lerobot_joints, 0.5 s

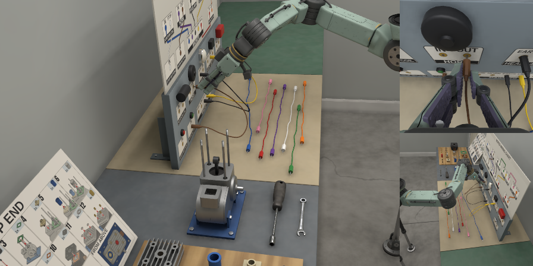R joints 31 106 -85 101 65 -78 74, 856 185 174, 69 2 -73, 2 -100 0, 12. Torso joints 611. Base. Camera 513 1501 812, 24 -82 -52, -97 -23 -8
{"j1.pos": 31.1, "j2.pos": 105.6, "j3.pos": -84.5, "j4.pos": 101.5, "j5.pos": 64.9, "j6.pos": -78.1, "j7.pos": 74.1, "grip.pos": 10, "t1.pos": 611.2, "forward.pos": 0.0, "left.pos": 0.0, "turn_left.pos": 0.0}

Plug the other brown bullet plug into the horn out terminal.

{"j1.pos": 30.4, "j2.pos": 104.9, "j3.pos": -85.0, "j4.pos": 99.3, "j5.pos": 64.0, "j6.pos": -76.8, "j7.pos": 72.6, "grip.pos": 0, "t1.pos": 611.2, "forward.pos": 0.0, "left.pos": 0.0, "turn_left.pos": 0.0}
